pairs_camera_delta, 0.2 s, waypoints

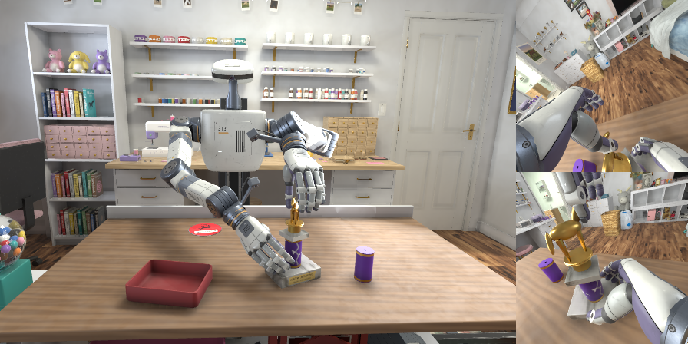R 69 215 830, 73 64 24, 17 17 -97, 74, tips 15 2 125, 21 91 126, 4 92 125, -12 92 122, -28 94 107. L 89 76 729, -2 100 -3, -26 2 97, 75, tips 15 0 124, 21 -90 126, 4 -90 126, -13 -91 121, -27 -91 108. Base. Camera 439, 2 -98 -21

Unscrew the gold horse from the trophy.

R: position x=-1 y=+12 z=+3 rotation rx=+2.0 ry=-0.1 rz=+0.4 thumb thumb_x=+0 thumb_y=+0 thumb_z=+0 index index_x=+0 index_y=+0 index_z=+0 middle middle_x=+0 middle_y=-1 middle_z=+0 ring ring_x=-6 ring_y=+5 ring_z=+0 little little_x=+0 little_y=+0 little_z=+0 | L: position x=+33 y=+3 z=+0 rotation rx=-0.6 ry=+6.5 rz=-0.2 grip=-3 thumb thumb_x=+0 thumb_y=-3 thumb_z=+0 index index_x=+0 index_y=+0 index_z=+0 middle middle_x=+0 middle_y=+0 middle_z=+0 ring ring_x=+0 ring_y=+0 ring_z=+0 little little_x=+0 little_y=-2 little_z=+0
